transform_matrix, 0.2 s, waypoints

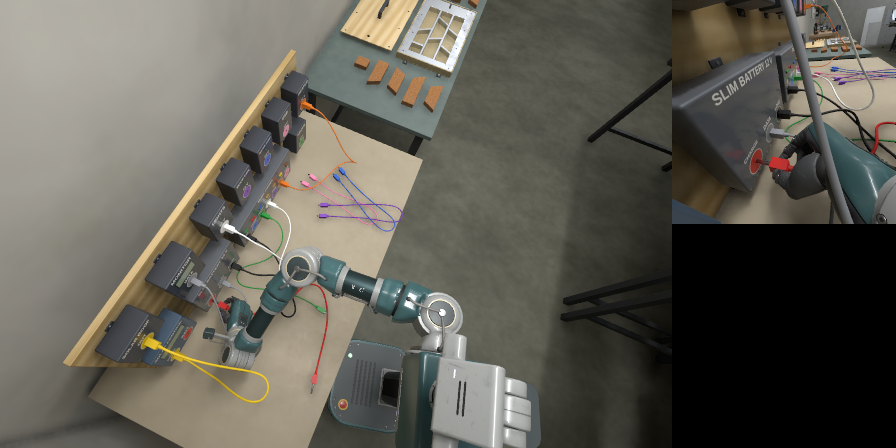R 634 -144 70, 66 -18 -73, -27 -96 0, 2, tips 16 35 123, 16 60 125, 7 45 62, -10 43 56, -22 42 51. Base. Camera 341 -4 1211, -1 -40 -91, -98 -17 9
matrix: 0.702 -0.267 0.660 0.634 -0.195 -0.964 -0.183 -0.144 0.685 -0.001 -0.729 0.070; gripper: 0.002; thumb: 0.016 0.035 0.123; index: 0.016 0.060 0.125; middle: 0.007 0.045 0.062; ring: -0.010 0.043 0.056; little: -0.022 0.042 0.051
base: 0.000 0.000 0.000

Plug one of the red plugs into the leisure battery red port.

matrix: 0.705 -0.265 0.658 0.641 -0.195 -0.964 -0.180 -0.145 0.682 -0.001 -0.731 0.071; gripper: 0.000; thumb: 0.022 0.073 0.103; index: 0.023 0.024 0.103; middle: 0.007 0.044 0.063; little: -0.021 0.041 0.051
